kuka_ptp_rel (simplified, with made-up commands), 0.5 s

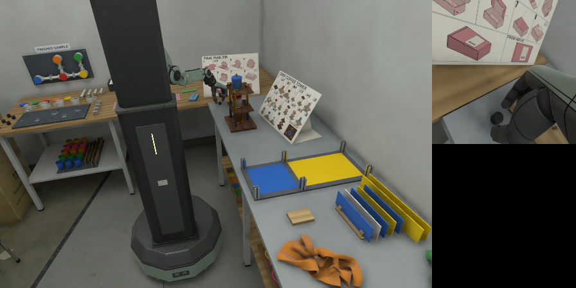R joints 41 20 58 -18 -45 29, 533 -432 34, 0 0 -100, 47 -88 0, 22, tips 19 28 149, 20 84 150, 8 52 89, -13 49 80. Torso joints 782. Base. Camera -1328 -131 885, 83 -11 -54, -18 -98 -7

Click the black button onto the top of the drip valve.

PTP_REL {A1 0.04, A2 0.83, A3 -3.31, A4 -0.79, A5 2.37, A6 1.08}
GRIP(7.6)
SET_thumb({thumb_x 0.1, thumb_y 7.7, thumb_z 0.0})
SET_index({index_x 0.4, index_y -8.2, index_z 0.1})
